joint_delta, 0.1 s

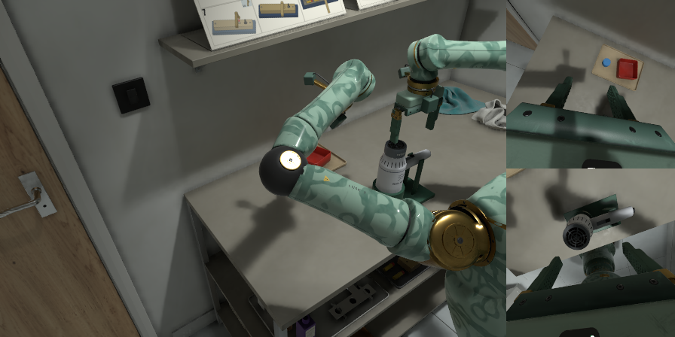R joints 138 -6 -93 70 162 -118 104, 462 88 280, 2 -2 -100, 21 -98 2, 110. L joints 151 60 -108 115 -135 117 -140, 531 346 298, 50 29 -82, 50 -87 0, 64. Torso joints 203. Base. Camera -269 629 802, 80 -11 -59, -20 -98 -8

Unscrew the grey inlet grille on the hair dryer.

R497491499485500497496500 L499500500500500499500500 B500500500
